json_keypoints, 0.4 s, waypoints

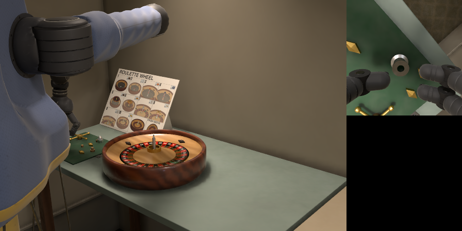R 680 134 72, -3 10 -99, -22 97 11, 36, tips 0 -30 158, 15 29 160, -15 29 160. Base. Camera -904 -731 716, 93 22 -31, 22 -98 -3
{"arm": {"points": [683.5, 121.7, 191.8, 686.4, 106.7, 69.5, 673.9, 161.3, 75.5], "thumb": [0.0, -30.1, 158.2], "index": [15.2, 28.8, 159.8], "middle": [-15.2, 28.8, 159.7]}, "base": [0.0, 0.0, 0.000]}

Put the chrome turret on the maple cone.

{"arm": {"points": [684.2, 118.7, 136.0, 687.2, 103.9, 13.7, 674.8, 158.2, 19.6], "thumb": [0.0, -30.9, 158.4], "index": [15.2, 28.9, 159.7], "middle": [-15.2, 28.9, 159.6]}}
